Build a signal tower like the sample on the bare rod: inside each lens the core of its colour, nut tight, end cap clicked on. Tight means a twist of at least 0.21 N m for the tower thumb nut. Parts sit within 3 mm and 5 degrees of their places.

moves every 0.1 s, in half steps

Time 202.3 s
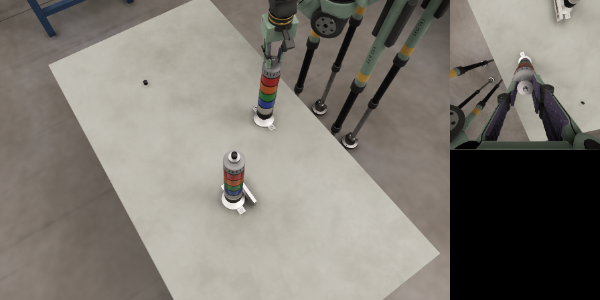C563 R533698422500600500401500483027e515661507

R500500500500548500500e499502498
R500500500500536500500e495506496
R500500500500532500500
R500500500500534500500e510488503
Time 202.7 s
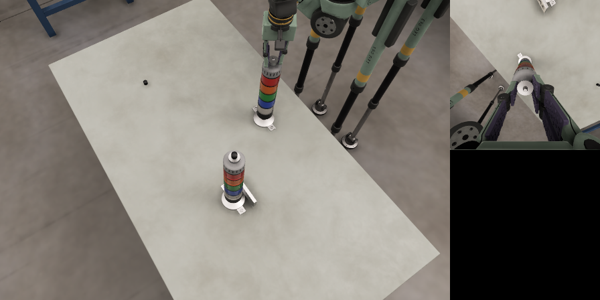C563 R533698422500600500401500511027e515661507

R500500500500538500500e502498499
R500500500500560500500e494508495
R500500500500586500500e500500500
R500500500500598500500e503498500
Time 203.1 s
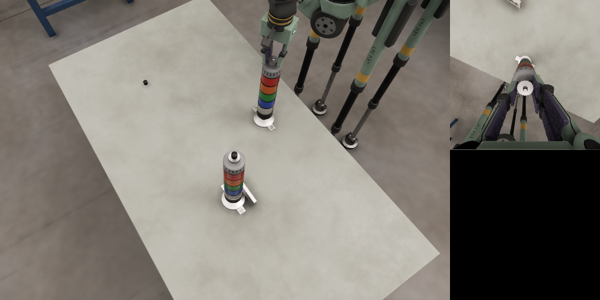C563 R533698422500600500419500559027e515661507

R500500500500600500500e503498500
R500500500500598500500e500500500
R501500502500600500500e498502497
R501500502500600500500e499500498
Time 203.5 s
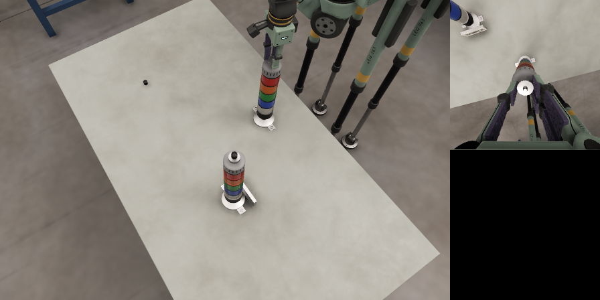C563 R533698422500600500482500598027e515661507

R501500502500598500500e499502498
R501500502500602500500e503496500
R501500502500602500500e508490504
R503500500500600500500e512486506
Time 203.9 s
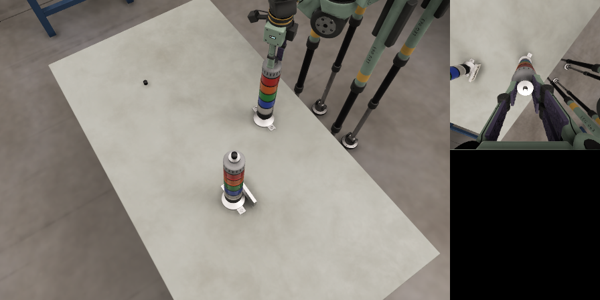C563 R533698422500600500554500584027e516660507

R503500500500594500500e518482507
R503500500500558500500
hold
hold
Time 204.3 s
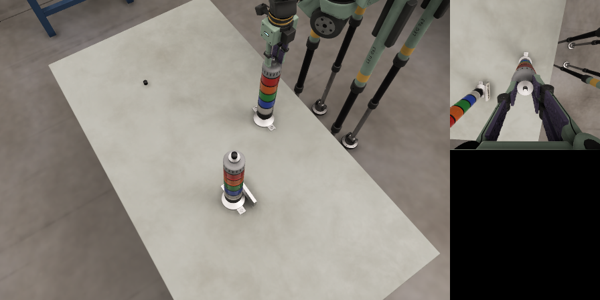C563 R533698422500600500581500559027e519657509

hold
R500500500500500500500
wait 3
R500500500500454500510
R500500500500410500509e449558474
